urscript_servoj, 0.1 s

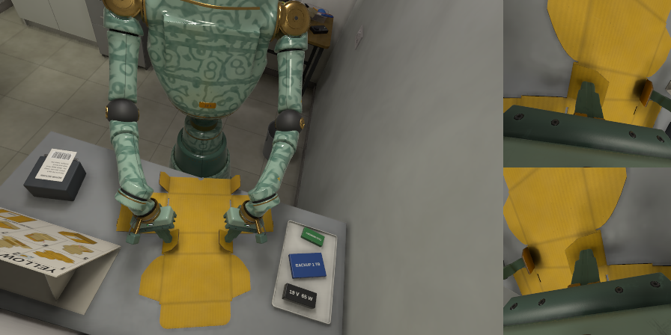R joints 39 5 -20 64 60 -92 46, 581 -118 42, 26 36 -90, -3 -93 -37, 0. L joints 48 7 -39 57 68 -82 49, 587 69 42, 23 -37 -90, -3 -93 37, 0. Torso joints 435. Base. Camera 884 -56 901, -54 21 -82, 10 98 19
servoj([0.6888, 0.0934, -0.3449, 1.1187, 1.0401, -1.6049, 0.8108]) # right
rq_move(255) # right
servoj([0.8297, 0.1273, -0.6789, 0.9940, 1.1846, -1.4312, 0.8552]) # left
rq_move(255) # left
set_torso([0.435])
set_base([0.000, 0.000, 0.0000])

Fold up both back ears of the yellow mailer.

servoj([0.6883, 0.0950, -0.3466, 1.1427, 1.0398, -1.6288, 0.8325]) # right
servoj([0.8331, 0.1319, -0.6829, 1.0210, 1.1824, -1.4606, 0.8860]) # left
